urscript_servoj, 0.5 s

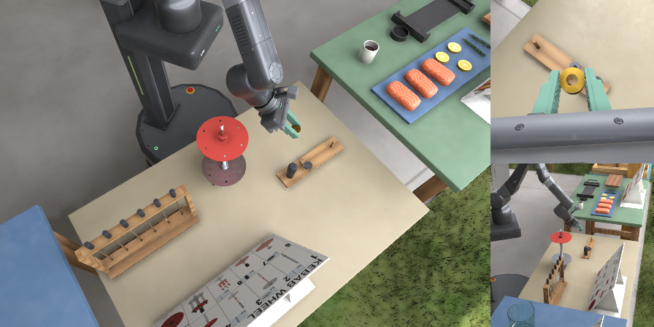R joints 38 48 87 67 32 79, 561 -282 218, 66 11 -74, 16 -99 0, 27. Torso joints 527. Base. Camera 587 -812 1000, -13 43 -89, 93 36 3
servoj([0.6579, 0.8313, 1.5111, 1.1641, 0.5619, 1.3760])
rq_move(192)
set_torso([0.527])
set_base([0.000, 0.000, 0.0000])

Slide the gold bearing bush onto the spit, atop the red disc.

servoj([0.8241, 0.6199, 1.6135, 1.0094, 0.6090, 1.5625])
rq_move(255)
